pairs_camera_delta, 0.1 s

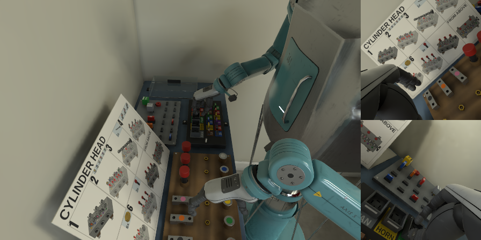R 83 -31 942, -9 75 65, -98 -18 8, 3, tips 15 34 124, 16 61 125, 7 44 68. L 91 212 525, 3 77 64, 100 3 -8, 96, tips 15 12 123, 21 -106 124, 4 -106 125. Base. Camera 647, 0 -77 -64

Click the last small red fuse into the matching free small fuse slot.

R: position x=-50 y=-1 z=+1 rotation rx=-0.1 ry=-0.1 rz=+0.1 grip=+1 thumb thumb_x=+0 thumb_y=-1 thumb_z=+0 index index_x=+0 index_y=+1 index_z=+0 middle middle_x=+0 middle_y=+0 middle_z=+4 | L: position x=+0 y=+0 z=+0
